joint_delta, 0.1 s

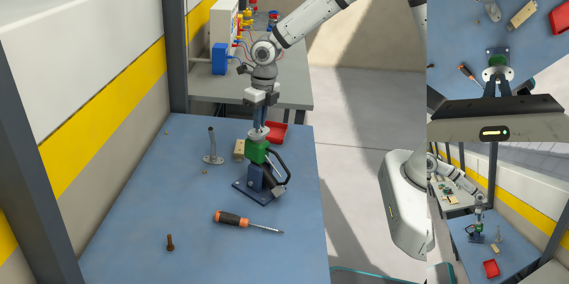R joints 7 23 111 0 46 24, 540 -57 242, 0 0 -100, -51 -86 -1, 10. Torso joints 511. Base. Camera 448 816 744, 22 -81 -55, -97 -26 0

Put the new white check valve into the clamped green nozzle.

R501499501500500499520
